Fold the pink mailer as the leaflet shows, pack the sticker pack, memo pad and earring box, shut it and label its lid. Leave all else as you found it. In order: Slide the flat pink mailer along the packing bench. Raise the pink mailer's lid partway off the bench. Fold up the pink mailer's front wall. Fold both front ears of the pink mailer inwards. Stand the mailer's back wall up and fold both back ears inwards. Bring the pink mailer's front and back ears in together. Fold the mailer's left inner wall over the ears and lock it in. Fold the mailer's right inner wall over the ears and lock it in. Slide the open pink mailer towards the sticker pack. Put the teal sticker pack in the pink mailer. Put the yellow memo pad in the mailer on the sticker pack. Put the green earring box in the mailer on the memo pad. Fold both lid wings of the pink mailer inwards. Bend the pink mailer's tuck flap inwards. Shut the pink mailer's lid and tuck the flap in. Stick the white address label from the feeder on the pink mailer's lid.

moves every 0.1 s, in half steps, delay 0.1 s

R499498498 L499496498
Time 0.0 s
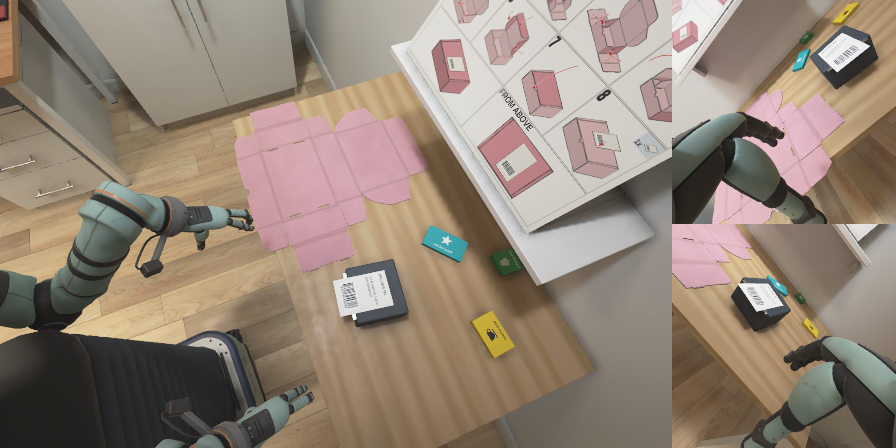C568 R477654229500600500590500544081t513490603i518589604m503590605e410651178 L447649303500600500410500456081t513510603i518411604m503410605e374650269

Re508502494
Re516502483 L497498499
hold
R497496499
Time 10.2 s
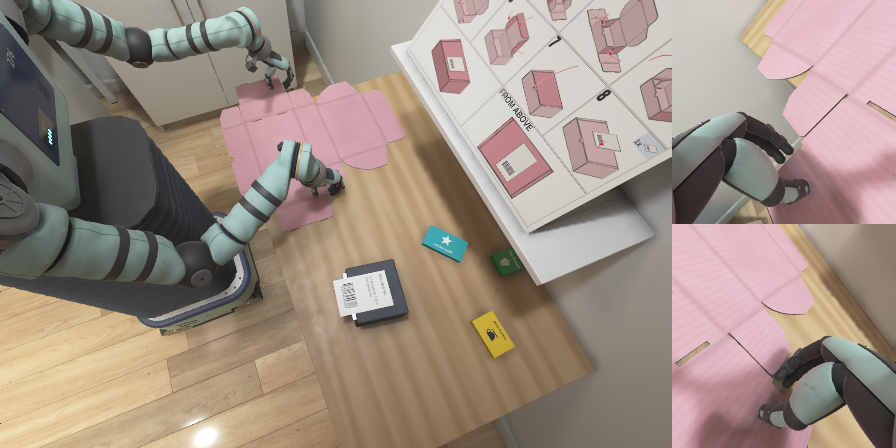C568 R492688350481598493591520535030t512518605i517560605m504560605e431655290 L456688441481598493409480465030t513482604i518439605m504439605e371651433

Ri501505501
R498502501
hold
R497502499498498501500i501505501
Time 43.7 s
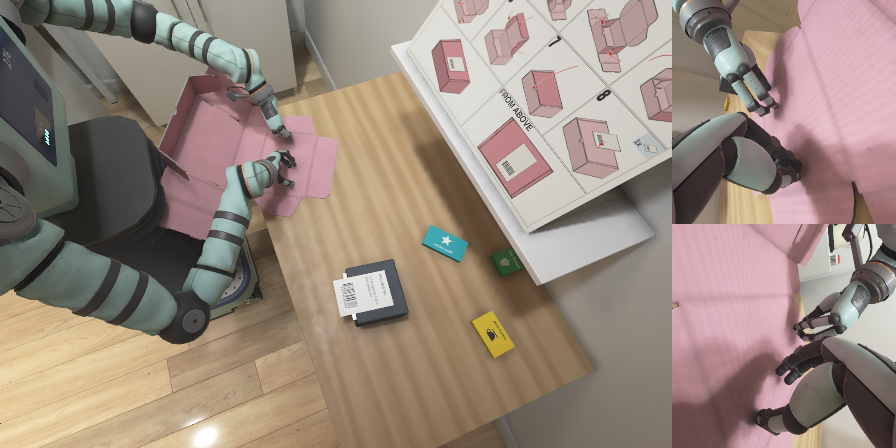C568 R471688362551585510490494599041t513513604i519566605m503566605e434650265 L466688394534593513463500593000t511467604i518461604m503460605e380640442

R530508508500494500500 L520504508i500497501
R530508508t504501501 L521504508
R529508506503496501500 L520504508
R520508504 L512504507
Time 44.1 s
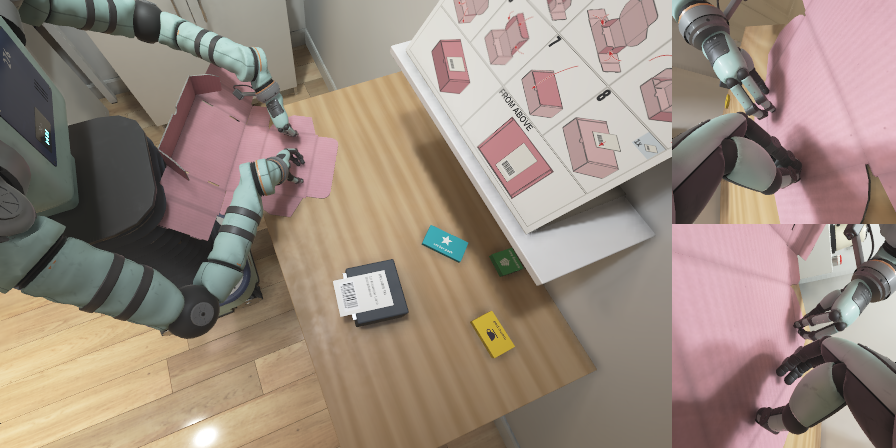C568 R477688364551585511488495599040t513513604i518565605m503566605e439647267 L470688395534593513463500593000t511467604i518462604m503460605e383639441

L506504504i501497501
hold
R504508498
R503504496
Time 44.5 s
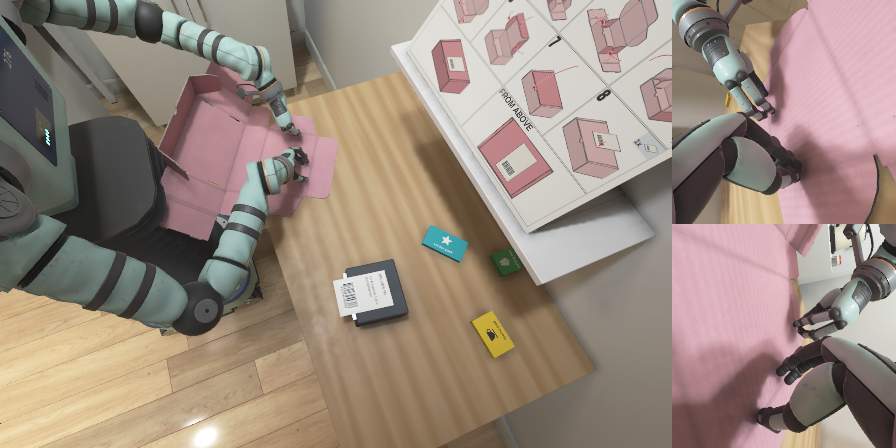C568 R479688365551585512487494599039t512514605i518565605m503566605e440645268 L472688396534593513463500593000t511467604i518461604m503460605e384638440

R501490497t505500500
R494474496504500503500t505499500
R473470486505504506500t501498500e486506480 Li501496501
R450480475504506509500t497499500e470516470
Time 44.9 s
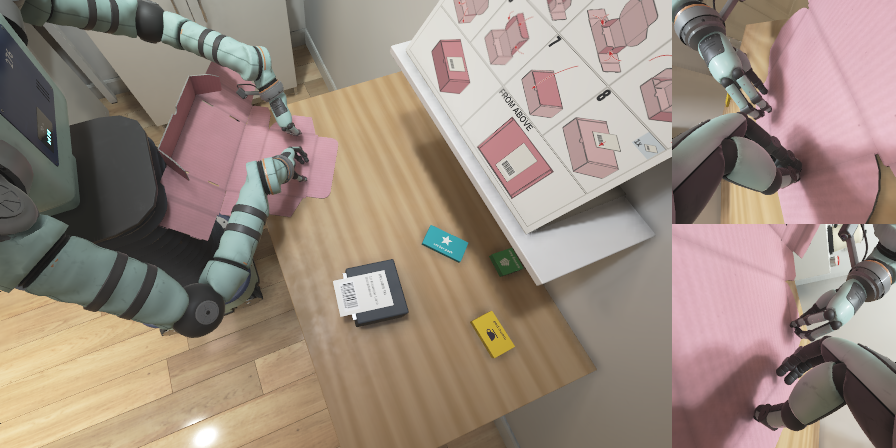C568 R479685364550586513487493599039t516514605i518565605m503566605e441645266 L472688396534593513463500593000t511467604i518462604m503460605e384638440

R437488470504506513500 Lt500498499
R431494467503508516500
R433496466503508516500
R433496466505508515500
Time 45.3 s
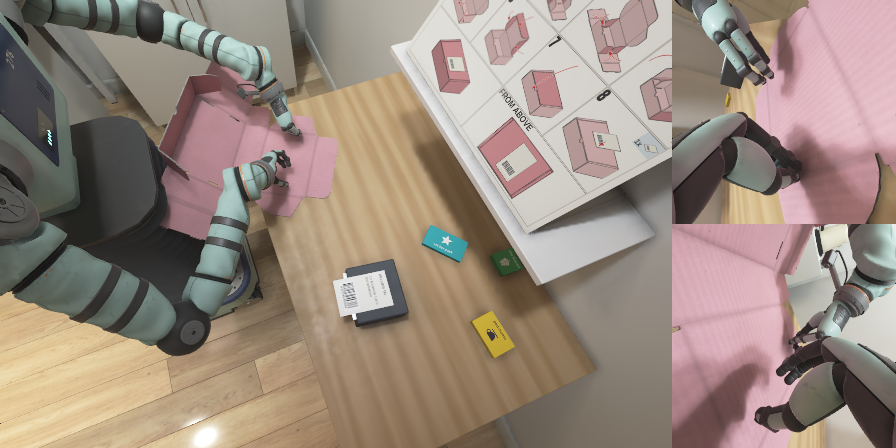C568 R466683358542590513493489599040t514513605i518565605m503566605e433648259 L472688396534593513463500593000t511467604i518462604m503460605e384639440

R431496467505508515500
R433496468502508514500
R449504476502506513500
R464514484502504508500
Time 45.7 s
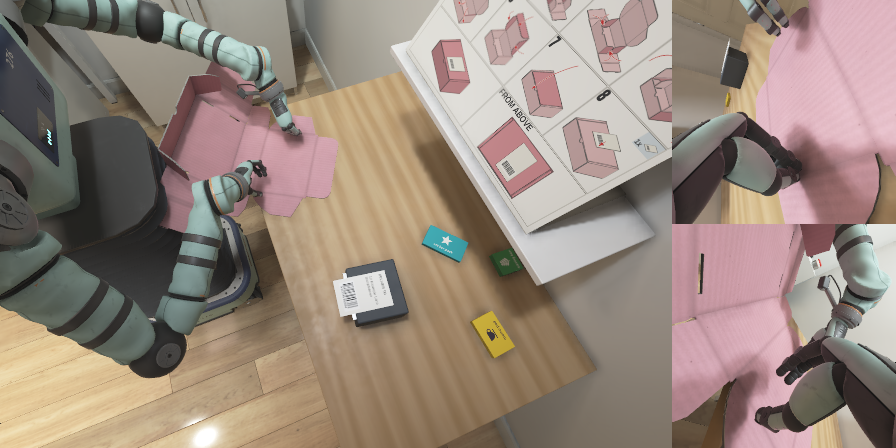C568 R451682350533593513501485599040t514513605i518565605m503566605e423651250 L472688396534593514463500593000t511467604i518462604m503460605e384639440

R482524491502502504500
R497528499501500502500
R511518504
R520504504499496503500
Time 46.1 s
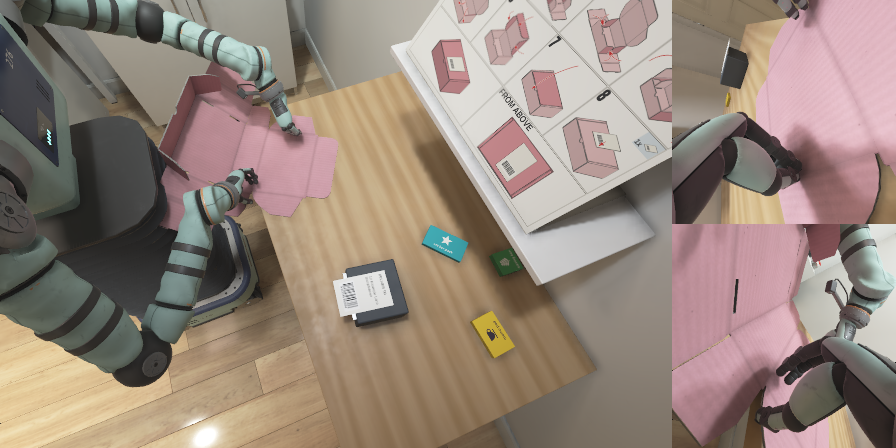C568 R446687348529595514504484599040t514513605i518565605m503566605e418652248 L472688396534593514463500593000t511467604i518462604m503460605e384639440

R524500500
R527498496498496501500t498500500 Lt501497499
R528498493499494503500
R533500491501494502500t493501499
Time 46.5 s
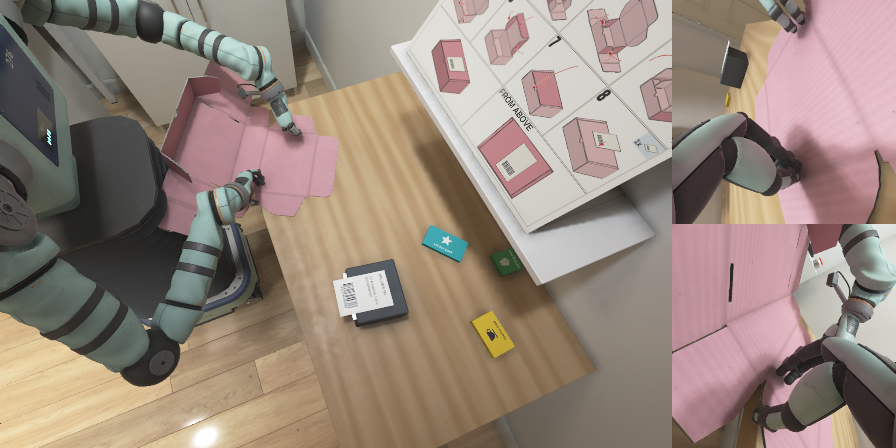C568 R451688348527595514501485599041t518512605i518565605m503566605e423649248 L472688396535593514463500593000t511468604i518462604m503460605e384638440

R540502490501492502500t491501499 Li501496501
R546502489498490501500
R553502490498490501500t479499501
R556502491500490500500t471498502e537470502
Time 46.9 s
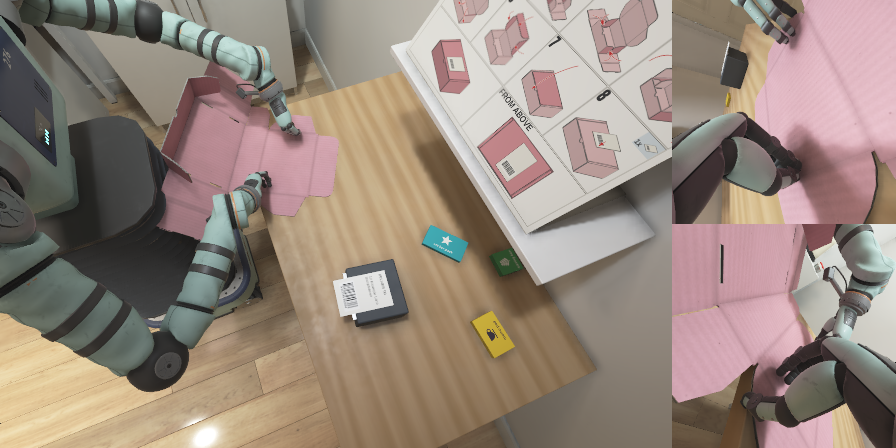C568 R456688346523596515497485599038t535515602i518565605m503566605e430643246 L472688396535593514463500593000t511467603i518461604m503460605e384639440

R560502491499490498500t463498503
R500500500500500500500t454497503i500501500m500501500 L504500498
Rt446499504 L506500499
Rt453502500
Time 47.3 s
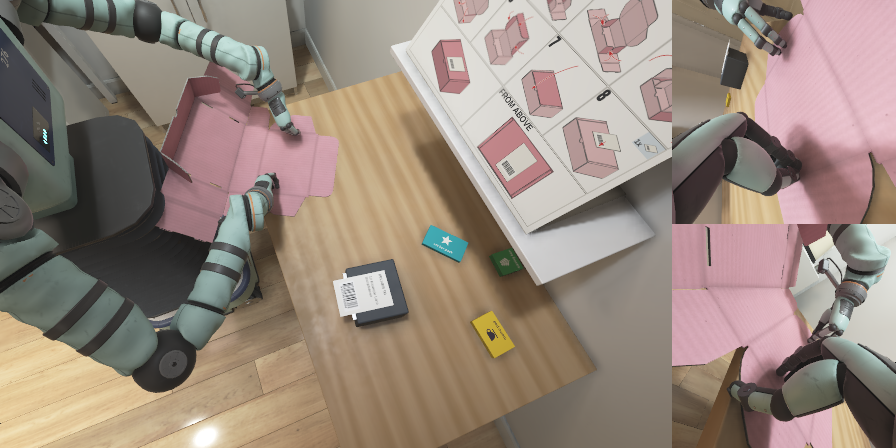C568 R458688345519597515497485599043t540510601i518566605m503566605e433641246 L471688396535593514463500593000t511467603i518461604m503460605e384638440

Rt458504498
Rt457505497
Rt457506497
R517502498
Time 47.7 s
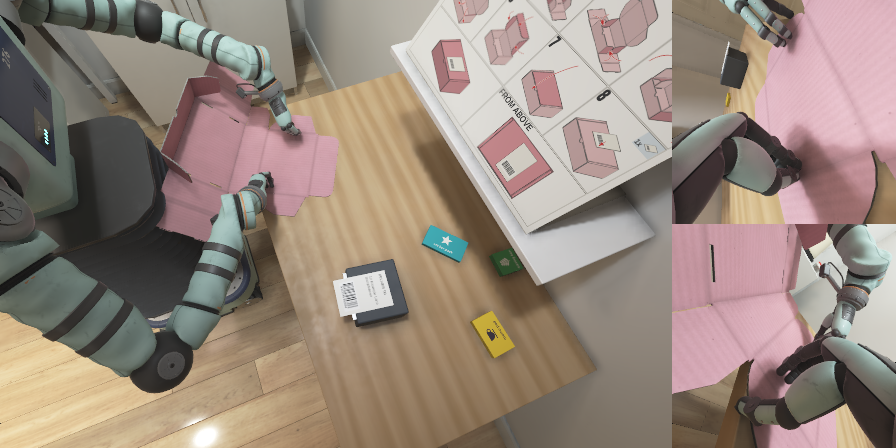C568 R457688346518597515498485599046t533508603i518566605m503566605e432641246 L472688396535593514463500593000t511467603i519461605m503460605e384638440

R517502498
R517502498t459507497
R517502498
R515500499t461508497
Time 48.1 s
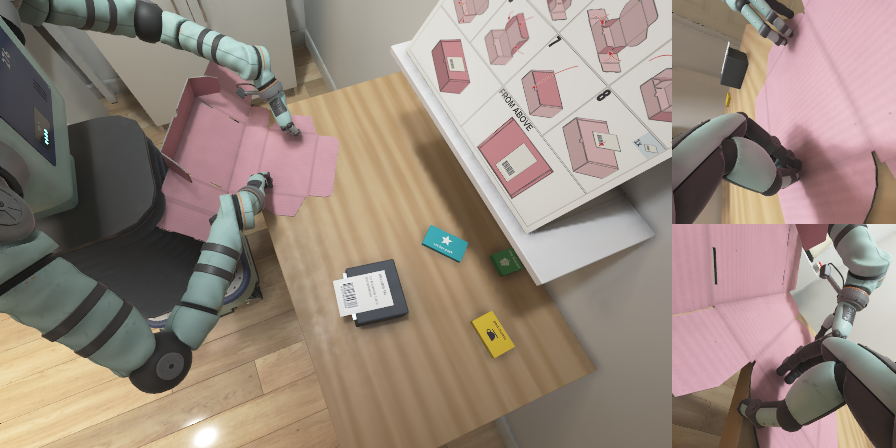C568 R456688346518597515498485599045t531509603i518566605m503566605e432642246 L472688396535593514463500593000t511467603i519461605m503460605e384638440

R515500499
R515500499t463508497
R514500498t463509497 Lt501497499i500498500
R513500498t465508498
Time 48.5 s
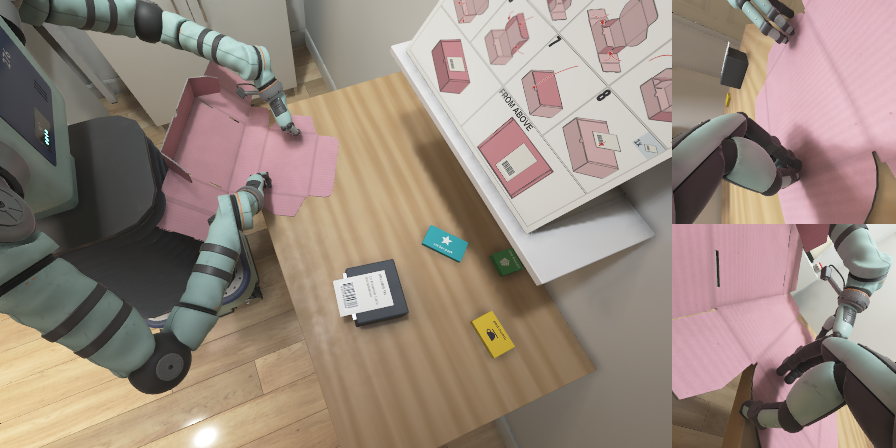C568 R455688345518597515498485599045t528509603i518566605m503566605e431642246 L472688396535593514463500593000t511467603i519461605m503460605e384638440

R511500499t476503500
R503500496t484506501i500497500m500498500
R494498492t486510500i500494500m500496500
R487494491t489515499i500490499m500495499
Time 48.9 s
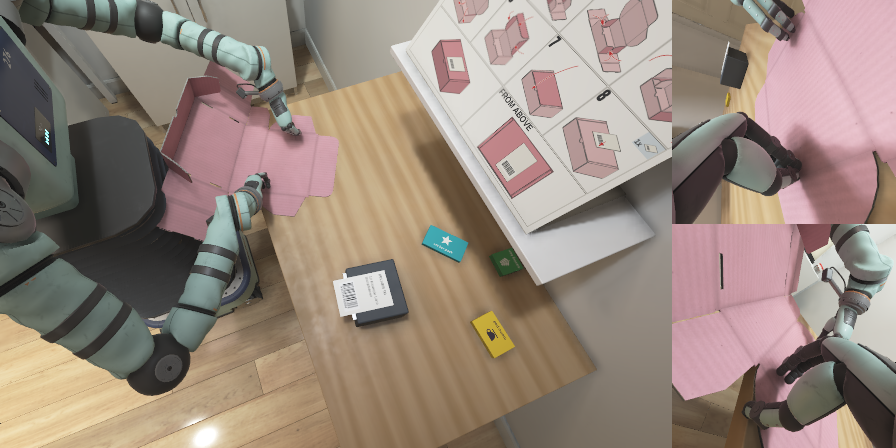C568 R454688345519597515498485599043t526511604i518566605m503566605e430642245 L472688396534593514463500593000t511467603i518461604m503460605e384638440

R489488492500498496500t490500500i500502500m500501500
R497478490502500495500t491498500
R510478489500502491500t494494500
R523490487502508486500t498497500 Li501497501
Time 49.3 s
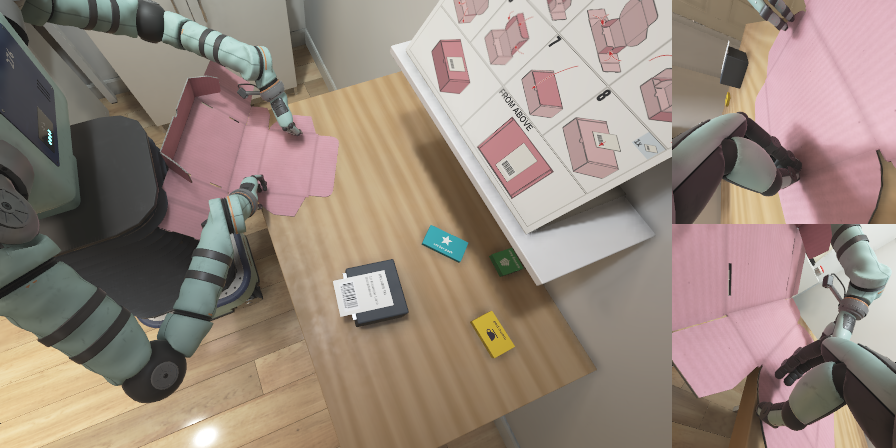C568 R453686343521596516497484599036t515516604i518563605m503564605e429641242 L472688396534593514463500593000t511467603i518462604m503460605e384638440

R524502486502510486500
R515508490502506490500
R505512497
R502514499
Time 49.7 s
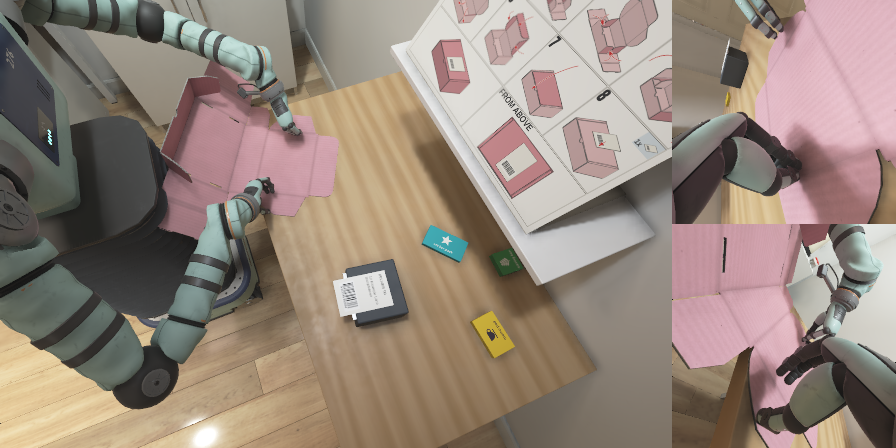C568 R458686340530594516501483599040t512513604i518566605m503566605e426642241 L472688396534593514463500593000t511467603i518461604m503460605e384638440

R498512505
R494506514498498501500
R496506520499494503500
R506504517500492504500
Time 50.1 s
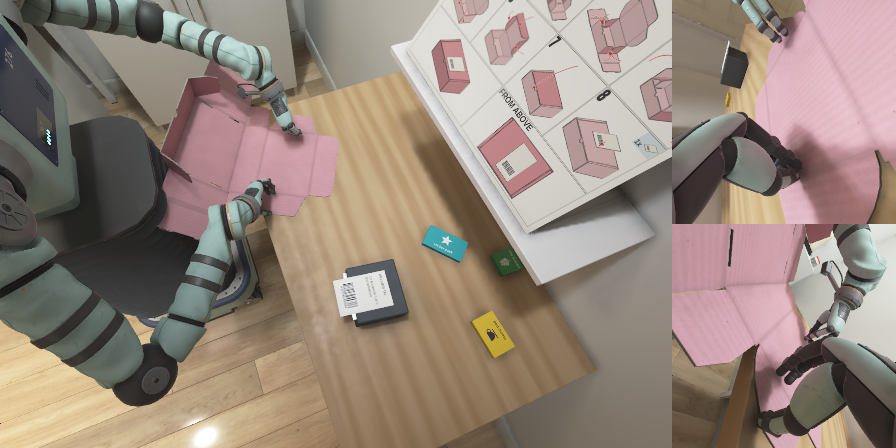C568 R458688341531594515500484599043t510510604i518566605m503566605e425644242 L472688396534593514463500593000t511467603i519461605m503460605e384638440

R516504510502492504500t505507500
R521506508502494504500t504510500
R522508505501494502500t501512500
Rt499514500
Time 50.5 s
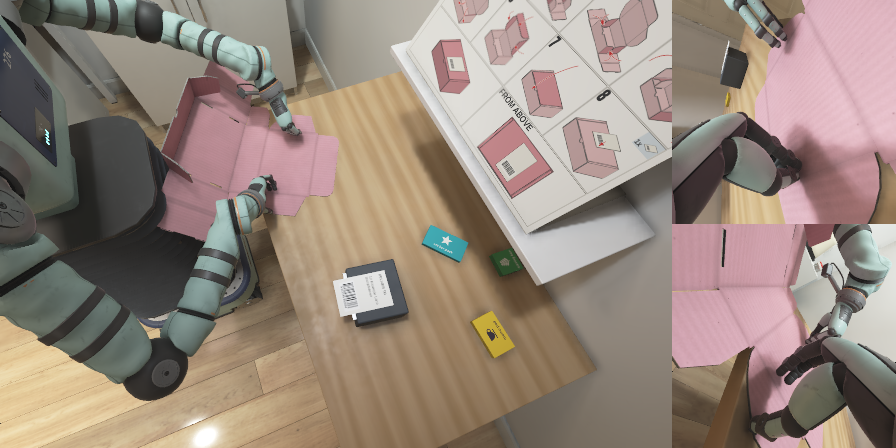C568 R459687343528595515496485599049t516505604i518566605m503566605e431641244 L472688396534593514463500593000t511467603i519461605m503460605e384638440

R508510503t497515500
Rt495516500
R506510504t494517499
R504506503t493518499
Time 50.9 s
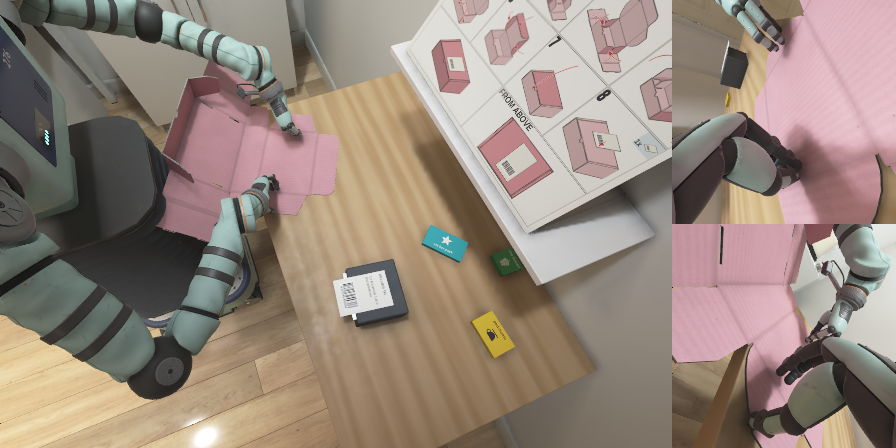C568 R461687343527595515495486599047t518507605i518566605m503566605e433640244 L472688396534593514463500593000t511467603i519461604m503460605e384638440

R498494496
R491478491t498514498
R489462490504498503500t499506499 Lt501498499i501496501
R488460488506496508500t501494500
